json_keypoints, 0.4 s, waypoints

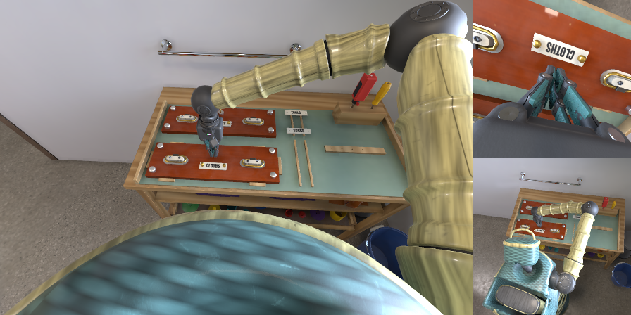R 560 206 71, 0 0 -100, -18 98 -1, 3. Base. Camera 120 16 698, 55 13 -82, 22 -97 0
{"arm": {"points": [560.4, 207.0, 190.5, 562.5, 195.1, 70.6, 558.4, 217.6, 70.5]}, "base": [0.0, 0.0, 0.000]}

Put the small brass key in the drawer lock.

{"arm": {"points": [560.2, 206.6, 180.5, 562.1, 196.2, 60.6, 558.6, 215.9, 60.5]}}
